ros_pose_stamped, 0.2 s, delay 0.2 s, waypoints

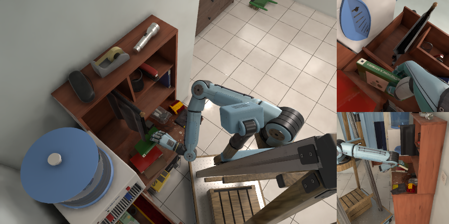R 332 534 114, 47 71 -52, 23 47 85, 16, tips 15 32 124, 21 63 124, 4 62 125, -12 62 122, -27 61 109. Camera -136 462 1357, 46 -2 -89, -8 -100 -2
pose: {position: {x: 0.3319, y: 0.5340, z: 0.1142}, orientation: {x: 0.220, y: 0.844, z: 0.464, w: 0.156}}
gripper: {position: 0.0158}
thumb: {thumb_x: 0.0146, thumb_y: 0.0319, thumb_z: 0.1241}
index: {index_x: 0.0214, index_y: 0.0630, index_z: 0.1241}
middle: {middle_x: 0.0042, middle_y: 0.0624, middle_z: 0.1253}
ring: {ring_x: -0.0120, ring_y: 0.0616, ring_z: 0.1218}
little: {little_x: -0.0270, little_y: 0.0613, little_z: 0.1088}

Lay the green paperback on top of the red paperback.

pose: {position: {x: 0.2741, y: 0.5630, z: 0.1022}, orientation: {x: 0.316, y: 0.851, z: 0.417, w: 0.043}}
gripper: {position: 0.0014}
thumb: {thumb_x: 0.0134, thumb_y: 0.0670, thumb_z: 0.1071}
index: {index_x: 0.0207, index_y: 0.0482, index_z: 0.1182}
middle: {middle_x: 0.0047, middle_y: 0.0491, middle_z: 0.1193}
ring: {ring_x: -0.0113, ring_y: 0.0552, ring_z: 0.1197}
little: {little_x: -0.0268, little_y: 0.0609, little_z: 0.1086}
